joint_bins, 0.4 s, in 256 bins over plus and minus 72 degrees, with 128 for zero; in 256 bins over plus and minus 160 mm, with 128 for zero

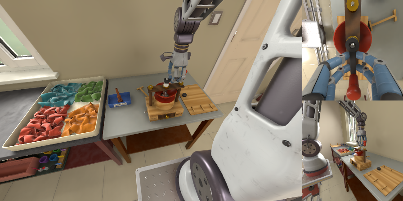R joints 6 10 117 0 53 -8, 730 -46 256, 0 0 -100, 100 3 0, 10, tips 19 -12 146, 18 14 146, -18 14 146, -18 -12 146. Torso joints 372. Camera 304 174 583, 67 -14 -73, -21 -98 0

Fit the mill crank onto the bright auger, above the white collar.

128 129 128 128 127 128 0 128 128 128 128 128 128 128 128 128 128 128 128 128
